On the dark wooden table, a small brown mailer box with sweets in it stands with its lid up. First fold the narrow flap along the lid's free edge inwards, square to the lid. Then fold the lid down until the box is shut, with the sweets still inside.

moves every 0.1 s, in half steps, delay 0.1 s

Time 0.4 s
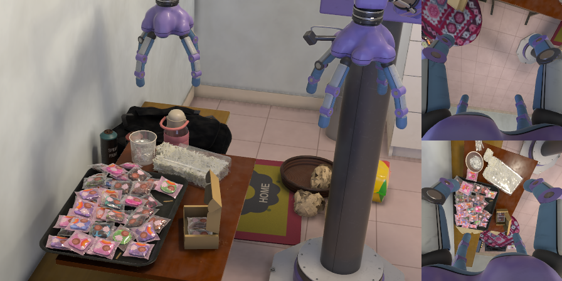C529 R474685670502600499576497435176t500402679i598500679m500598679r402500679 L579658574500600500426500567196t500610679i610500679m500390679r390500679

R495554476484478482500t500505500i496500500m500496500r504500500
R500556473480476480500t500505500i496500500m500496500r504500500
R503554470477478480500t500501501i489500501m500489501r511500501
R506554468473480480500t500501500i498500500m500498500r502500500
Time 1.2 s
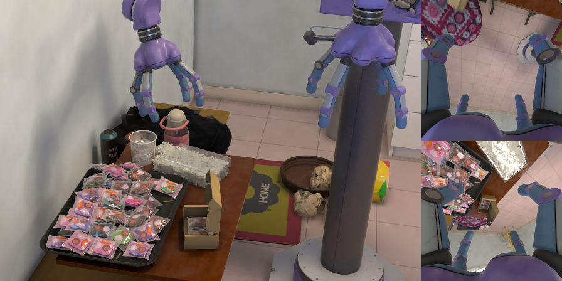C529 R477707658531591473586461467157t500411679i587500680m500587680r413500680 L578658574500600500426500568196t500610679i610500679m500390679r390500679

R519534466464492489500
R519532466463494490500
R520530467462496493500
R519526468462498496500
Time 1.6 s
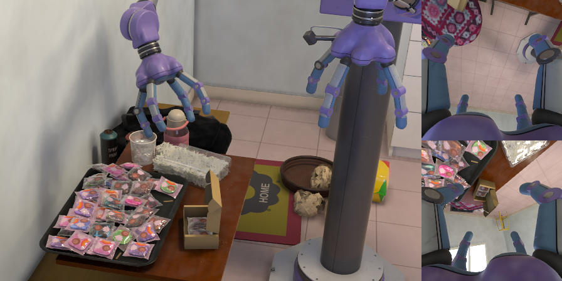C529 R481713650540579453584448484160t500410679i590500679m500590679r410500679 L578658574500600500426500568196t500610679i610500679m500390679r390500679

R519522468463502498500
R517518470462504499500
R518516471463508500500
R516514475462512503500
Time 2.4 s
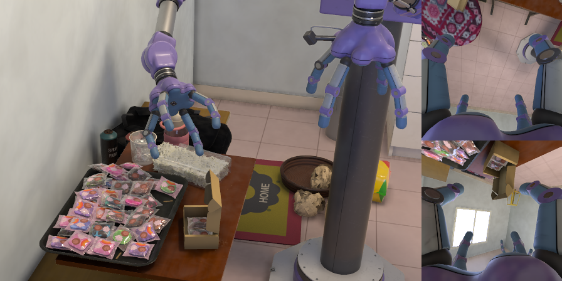C529 R487719638529546416586450503160t500410679i590500679m500590679r410500679 L578658574500600500426500568196t500610679i610500679m500390679r390500679

R511506492475526514500
R508506494479528516500
R509502496485530516500
R509504498492532519500
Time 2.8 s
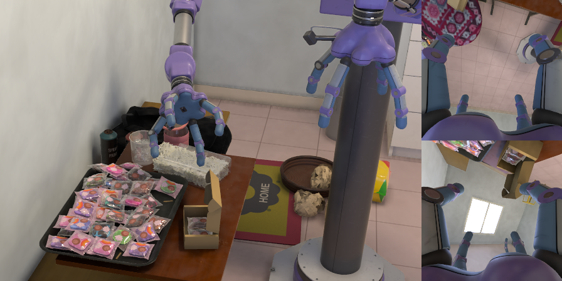C529 R488720636508533406591459494160t500410679i590500679m500590679r410500679 L578658574500600500426500568196t500610679i610500679m500390679r390500679

R510502500496532521500
R510502500500532520500
R510498500507530520500
R512498499513528518500
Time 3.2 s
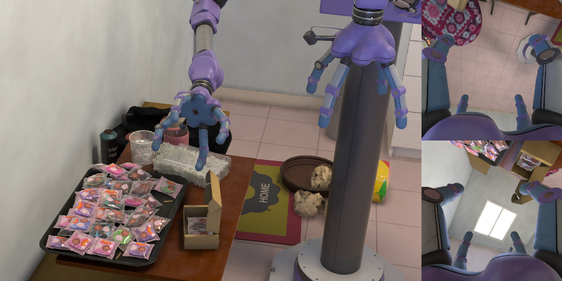C529 R489720636482530407592472473160t500410679i590500679m500590679r410500679 L578658574500600500426500567196t500610679i610500679m500390679r390500679

R512500496518524517500
R512502493522522516500
R513502488528518514500
R514504482531514512500
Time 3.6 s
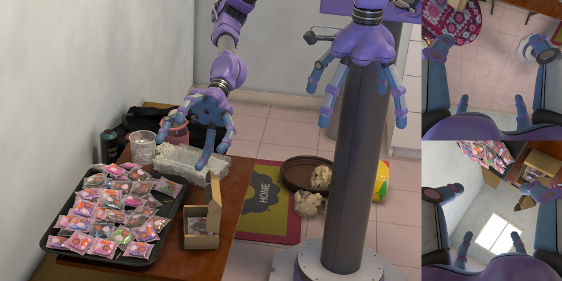C529 R491720635462540416588489455160t500410679i590500679m500590679r410500679 L578658575500600500426500568196t500610679i610500679m500390679r390500679

R514508479534508509500
R515510476536504508500
R516514471538500507500
R518516467538498504500
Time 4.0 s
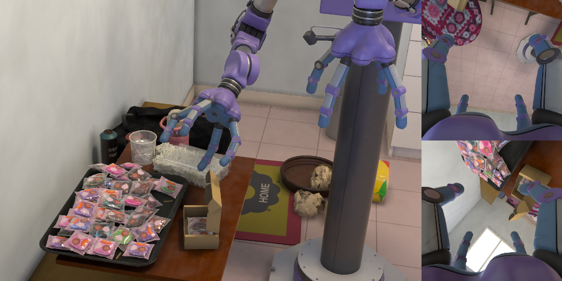C529 R494723631455556430586507450160t500410679i590500679m500590679r410500679 L578658575500600500426500568196t500610679i610500679m500390679r390500679

R519516466538496504500
R519518466538494501500
R519516466538492501500
R519514466537490500500
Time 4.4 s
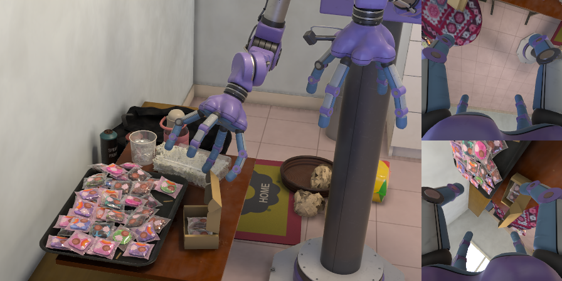C529 R498727624456572447588522457160t500410679i590500679m500590679r410500679 L579658574500600500426500567196t500610679i610500679m500390679r390500679

R520510467537488500500
R519508468536488501500
R518504471536488501500
R518500474536486501500
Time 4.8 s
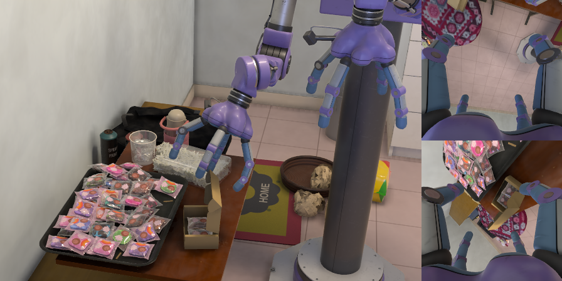C529 R502730618460584464591531473160t500410679i590500679m500590679r410500679 L578658574500600500426500568196t500610679i610500679m500390679r390500679

R516496475536486501500
R515494476536486501500
R513490478535486504500
R510486480535486504500
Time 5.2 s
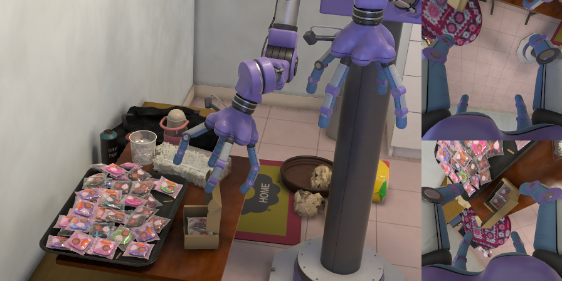C529 R505729613463591483593537492160t500410679i590500679m500590679r410500679 L578658574500600500426500568196t500610679i610500679m500390679r390500679

R508486487527490502500
R504488492518494501500
R502492496511496502500
hold
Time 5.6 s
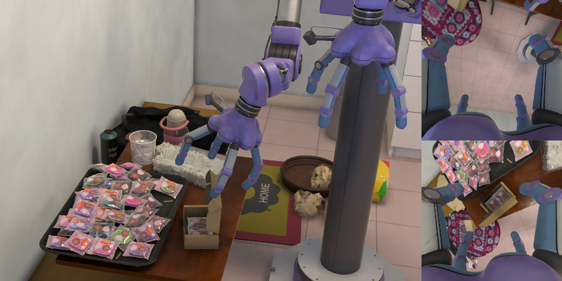C529 R507726611462592497592538505160t500410679i590500679m500590679r410500679 L578658575500600500426500568196t500610679i610500679m500390679r390500679

hold
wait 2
R500502500
R500510500499500498500
R500520497500500497500t500506500i496500500m500496500r504500500
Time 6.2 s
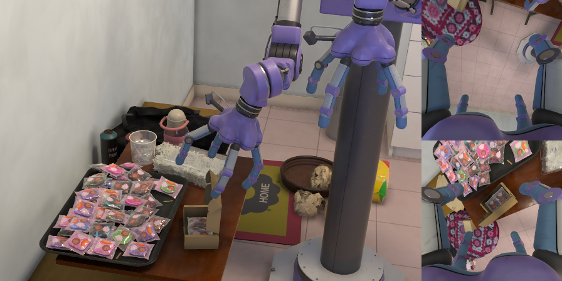C529 R507726611461592498592539506160t500410679i590500679m500590679r410500679 L578658574500600500426500568196t500610679i610500679m500390679r390500679

R500532497
R500540497
R500544500499498498500i496500500m500496500r504500500
R500540500i496500500m500496500r504500500
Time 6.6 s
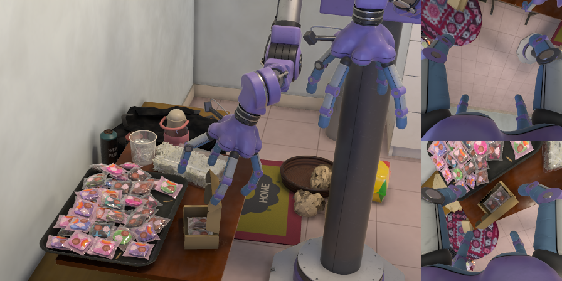C529 R507732611463593498593537506151t500416679i586500679m500586679r414500679 L579658574500600500426500567196t500610679i610500679m500390679r390500679

R501530502t500501500i496500500m500496500r504500500
R501520502t500499500i501500500m500501500r499500500
R500510500t500502500i495500500m500495500r505500500
Ri499500500m500499500r501500500
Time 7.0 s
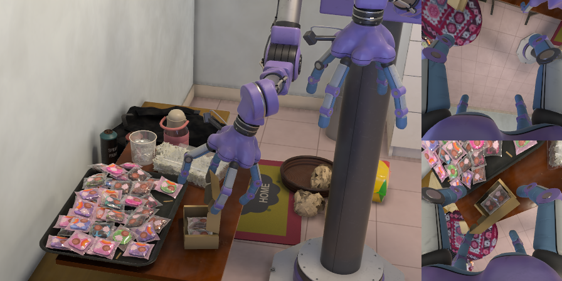C529 R507739611463593497593537506147t500416679i583500679m500583679r417500679 L578658574500600500426500568196t500610679i610500679m500390679r390500679

Rt500503500i495500500m500495500r505500500
Rt500504500i496500500m500496500r504500500
Rt500511500i489500500m500489500r511500500
Ri490500500m500490500r510500500
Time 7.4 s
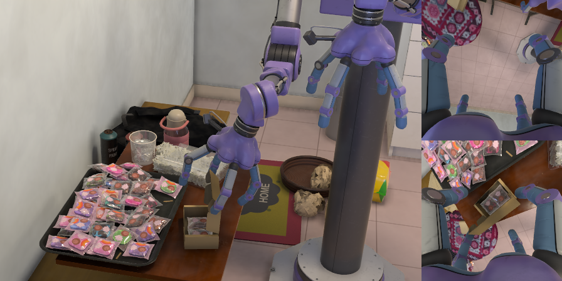C529 R507740611463593497593537506137t500421679i578500679m500578679r422500679 L578658574500600500426500568196t500610679i610500679m500390679r390500679

Rt500508500i496500500m500496500r504500500
Rt500498500i498500500r502500500
Rt500500499i493500499m500496499r507500499
Rt500504499i488500499m500490499r512500499
Rt500506500i486500499m500489499r514500499
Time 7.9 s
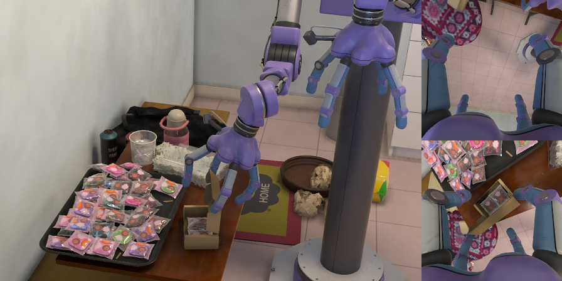C529 R507740611463593497593537506123t500428679i574500679m500570679r426500679 L578658574500600500426500568196t500610679i610500679m500390679r390500679

Rt500504500i487500499r513500499
Rt500499501i495500500m500506501r505500500
Rt500498500i494500500m500508501r506500500
Ri493500500r507500500
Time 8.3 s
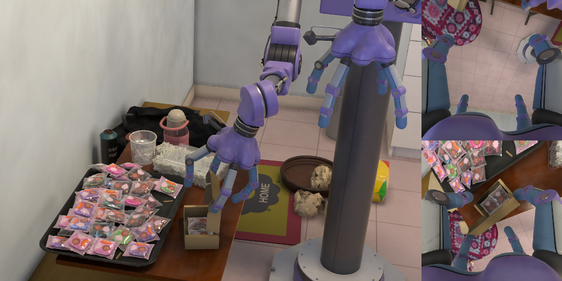C529 R507740611463593497593537506109t500433679i574500679m500562678r426500679 L578658574500600500426500568196t500610679i610500679m500390679r390500679

Ri492500500r508500500
Ri491500499r509500499
Ri490500499r510500499
Ri489500499r511500499
Ri488500499r512500499
R504500499501500504500i487500499r513500499
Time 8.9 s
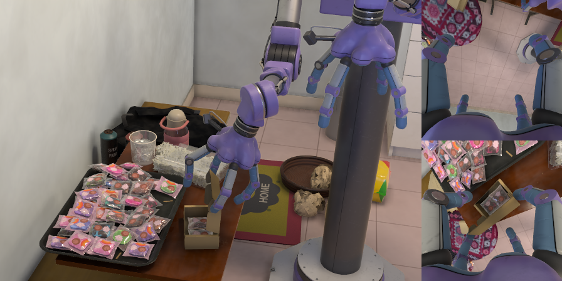C529 R507740611463593497593537506117t500431679i574500679m500568679r427500679 L578658574500600500426500568196t500610679i610500679m500390679r390500679

R513500500500500513500i486500499r514500499
R518502501499500518500i485500499r515500499
R514502502499500516500i484500499
R508502501499500506500r516500499
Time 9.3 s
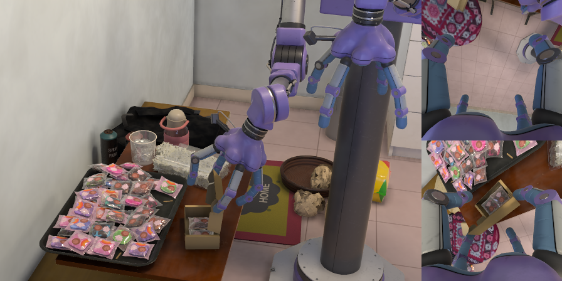C529 R509740611455589497589545506117t500431679i573500679m500568679r427500679 L579658575500600500426500567196t500610679i610500679m500390679r390500679

R501504502500500493500i483500498r517500498
R497506500501500482500i482500498r518501498
R493506500503500470500i481500498r519501498
R492504499504500465500i480500498r520501498
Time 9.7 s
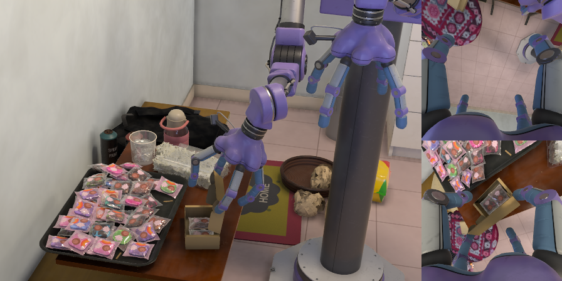C529 R510740611462592497592539506117t500431679i573500679m500568679r427500679 L579658574500600500426500568196t500610679i610500679m500390679r390500679

R492504499504500462500
R493506500504500462500i479500498r521501498
R493506500504500462500i478500498r522500498
R493506500504500462500i477500498r523500498
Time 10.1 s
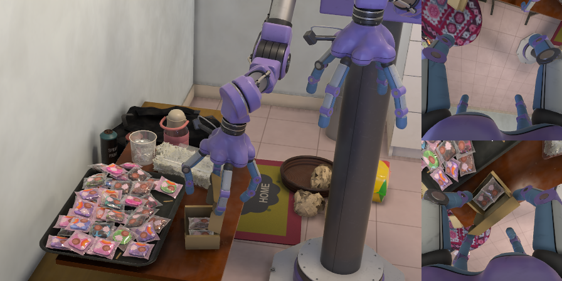C529 R509741611487599499599513507118t500431679i573500679m500568679r427500679 L578658574500600500426500568196t500610679i610500679m500390679r390500679

R493506500504500462500i477500497r524500497
R493508500504500462500i476500497r524500497
R494508499504500462500i475500497r525500497
R494506499502500466500i474499497r526500497
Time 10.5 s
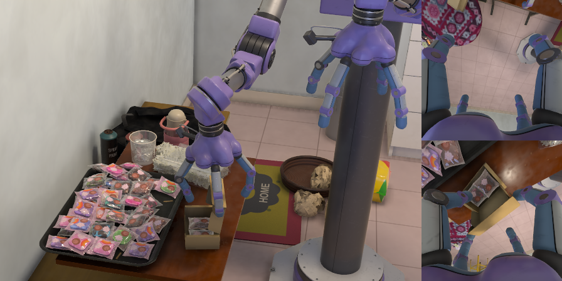C529 R509743611514599501599486507118t500431679i573501679m500568679r427501679 L579658574500600500426500568196t500610679i610500679m500390679r390500679

R496506501502500473500
R498504501502502483500i473499496r527499496
Ri472499496r528499496
Rr529499496
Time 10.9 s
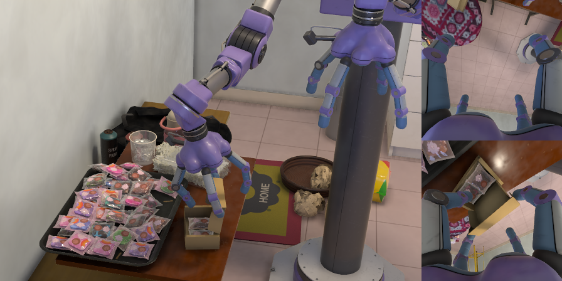C529 R509743611531595502595469506118t500431679i573500679m500568679r427501679 L578658574500600500426500568196t500610679i610500679m500390679r390500679

R500502500500500500500i471500496
Ri470500495r530498495
Ri469500495r531498495
R494500499500500503500r532498495
R487500500500500507500i468501495
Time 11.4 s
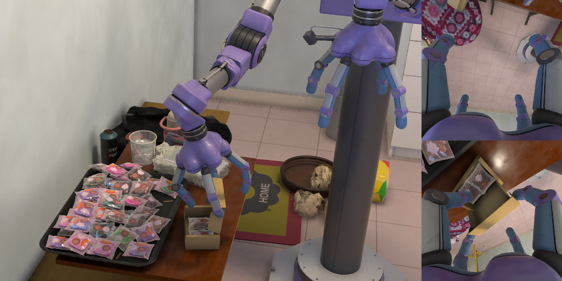C529 R509743611531595502595469506118t500431679i573499679m500568679r427500679 L578658574500600500426500568196t500610679i610500679m500390679r390500679

R476498498500500513500i467501494r533498494
R468498497498500517500r534498494
R460502497498500521500i466500494
R458504497498500521500r535499494
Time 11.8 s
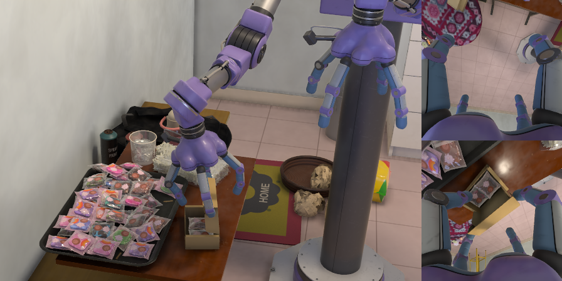C529 R503743610522598501597478507118t500431679i573500679m500568679r427499679 L578658574500600500426500568196t500610679i610500679m500390679r390500679

R459508496500500520500i465500493r536500493
R460514497499500518500i464500493
R466522498499504516500r537500493
R471528502500510513500i463499493r538500493
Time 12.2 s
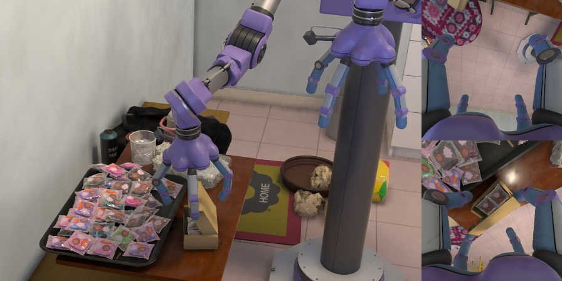C529 R494745610508600501599492507118t500431679i573500679m500568679r427499679 L579658574500600500426500567196t500610679i610500679m500390679r390500679

R482528503500516510500i462499492
R495528506499520508500r539501492
R499522506500516507500i461500492
R498514501499508506500t500493500i467500494m500508500r533501494
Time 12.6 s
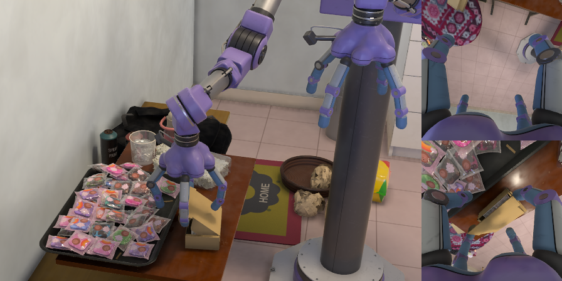C529 R490751611502600500600498495118t500431679i573500679m500568679r428499679 L578658575500600500426500568196t500610679i610500679m500390679r390500679

R497506500500502503500t500487500i474500496m500513500r527501497
Ri475500497r525501497
Ri477501497r523501497
Ri479501498r522500498
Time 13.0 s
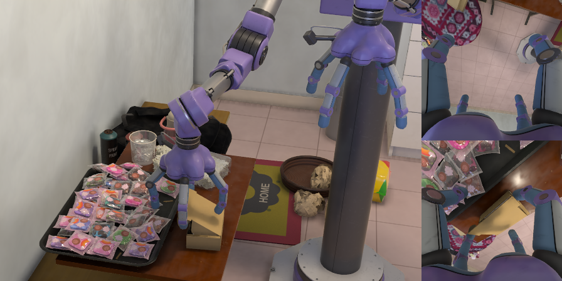C529 R490752611500600500600500493141t500419679i573500679m500580679r427500679 L578658574500600500426500567196t500610679i610500679m500390679r390500679

Ri480500498r520500498
Ri482500498r518500498
Ri484500499m500501500r517500499
Ri485500499r515500499
Ri487500499r514500499
Ri489500499r512500499
Ri490500500r510499500
Ri492499500r509499500
Ri493499500r507499500
Ri494500500r505500500
Ri496500500r504500500
Ri497500500r502500500
Ri499500500r501500500
Ri500500499r499500500
Ri501500500r498500500
Ri502500500r497500500
Ri503500500r496500500
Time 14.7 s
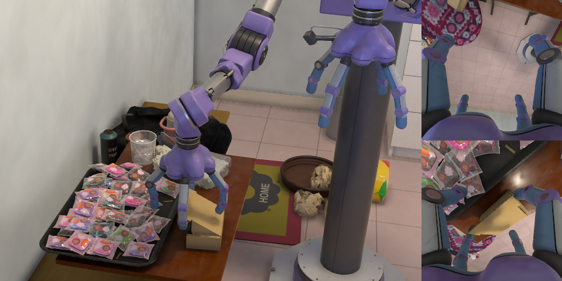C529 R490752611500600500600500493143t500419679i576500679m500581679r424500679 L578658574500600500426500568196t500610679i610500679m500390679r390500679

Ri505500500r495500500
Ri505500500
hold
Rr498500499
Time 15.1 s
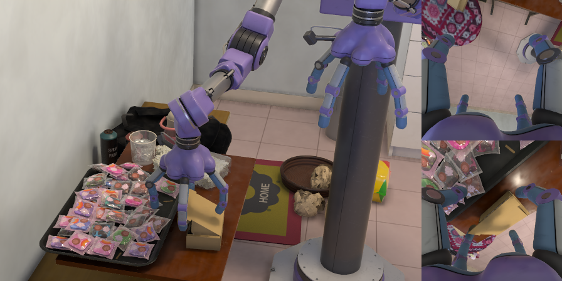C529 R490752611500600500600500493143t500419679i581500679m500581679r419500679 L578658574500600500426500568196t500610679i610500679m500390679r390500679

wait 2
R503484500500494500500t500495500i506500500m500505500r495500500
R507470500500486500500
R516460498500476500500
R526460498500466500500
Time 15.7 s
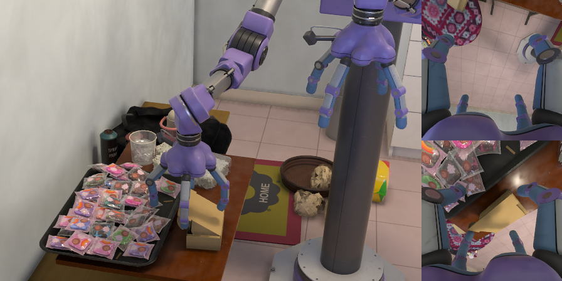C529 R491749611500600500600500498151t500415679i585500679m500585679r415500679 L578658574500600500426500568196t500610679i610500679m500390679r390500679

R532466496500460500500
R535476496502460499500
R538488497502462499500
R538494497500462500500
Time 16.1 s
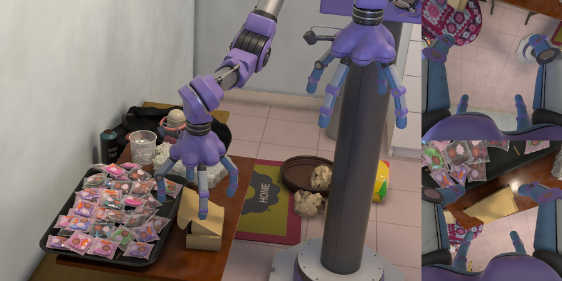C529 R497742610500600500597500524153t500414679i587500679m500586679r414500679 L578658574500600500426500567196t500610679i610500679m500390679r390500679

R536502498500462500500
R534508499502460499500
R530520500502460499500
R523528498500464500500
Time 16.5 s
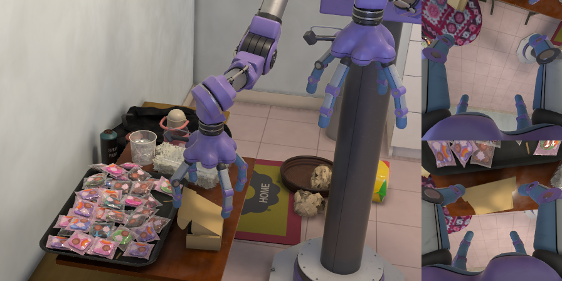C529 R505742610500600500586500551153t500414679i587500679m500586679r414500679 L579658574500600500426500568196t500610679i610500679m500390679r390500679

R507532500500478500500
R490528500
R483528500
R484528499
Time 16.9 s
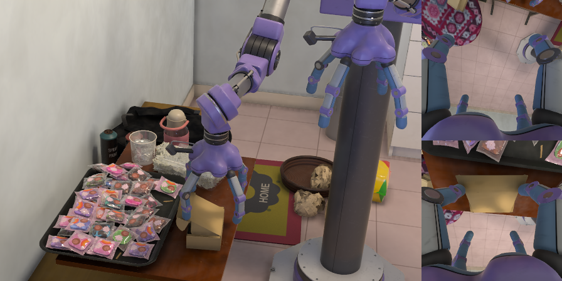C529 R506748609500600500576500565153t500414679i587500679m500586679r414500679 L578658574500600500426500568196t500610679i610500679m500390679r390500679

R487528500
R488528501
R491530502
R494530502
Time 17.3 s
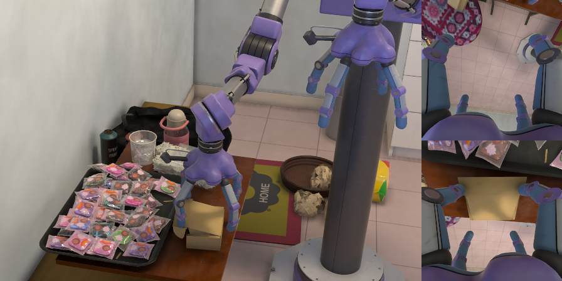C529 R504754609500600500576499565153t500414679i587500679m500586679r414500679 L578658574500600500426500568196t500610679i610500679m500390679r390500679

R496526501
R497520500
R497518500
R498518501
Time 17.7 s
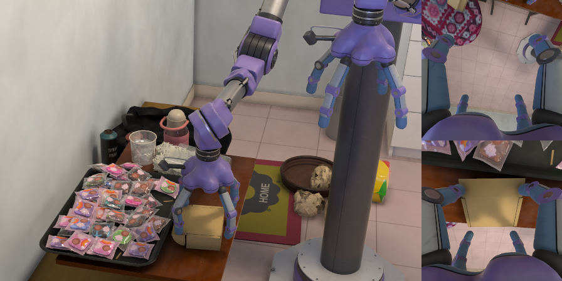C529 R502760610500600500576500565153t500414679i587500679m500586679r414500679 L578658574500600500426500568196t500610679i610500679m500390679r390500679

R498518501
R500518500t500509500i495500500m500495500r506500500
R500516500i489500500m500489500r512500500
R501514502t500501500i489500500m500489500
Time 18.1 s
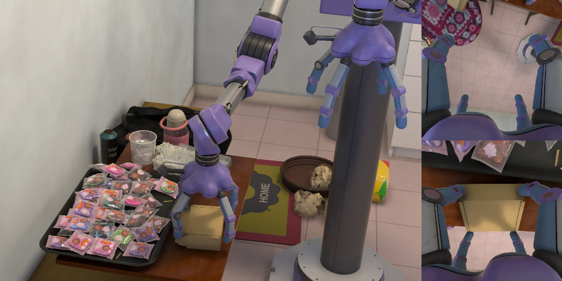C529 R502763610500600500576500565150t500416679i586500679m500585679r415500679 L578658574500600500426500568196t500610679i610500679m500390679r390500679

R500512500t500497500i501500500m500501500r501500500
R502510499t500501500i498500500m500499500r503500500
Rt500507500i493500500m500494500r507500500
Rt500511500i487500500m500487500r513500500
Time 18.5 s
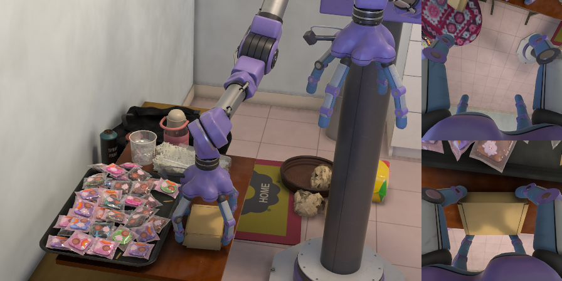C529 R502766610500600500576500565141t500418679i580500679m500579679r422500679 L578658574500600500426500568196t500610679i610500679m500390679r390500679

Rt500510500i487500499m500487499r513500499
R500500500t500511500i487501499m501487499r513500499
Rt500509499i490502499m501490499r511499499
Rt500506500i493502500m502494500r507498500
Rt500503500i496502500m502496500r505497500
